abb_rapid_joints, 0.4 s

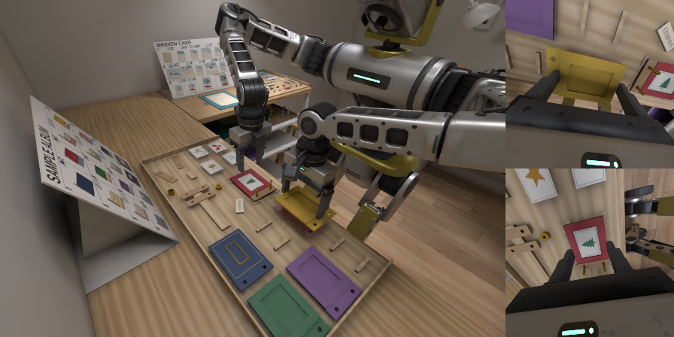R joints 115 32 -124 113 -77 64 -20, 391 -125 77, 0 0 -100, -100 -4 0, 58. L joints 99 28 -105 112 -87 78 -96, 377 71 75, 0 0 -100, 4 -100 0, 102. Torso joints 355. Base. Camera 726 324 472, -49 -64 -59, -80 60 2
T_ROB_R: MoveAbsJ [114.9,32.4,-124.2,113.5,-77.4,63.8,-20.3], vmax, fine, tool0;
T_ROB_R: g_MoveTo 58.3;
T_ROB_L: MoveAbsJ [99.0,28.3,-104.8,111.9,-86.5,77.6,-95.6], vmax, fine, tool0;
T_ROB_L: g_MoveTo 101.6;
Set_torso [354.6];
Set_base [0.0,0.0,0.0];

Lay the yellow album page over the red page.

T_ROB_R: MoveAbsJ [113.5,52.9,-124.4,117.7,-84.3,70.1,-32.6], vmax, fine, tool0;
T_ROB_L: MoveAbsJ [96.5,8.7,-102.0,95.6,-84.8,78.3,-92.1], vmax, fine, tool0;
T_ROB_L: g_MoveTo 97.0;
Set_base [-0.1,0.0,0.0];
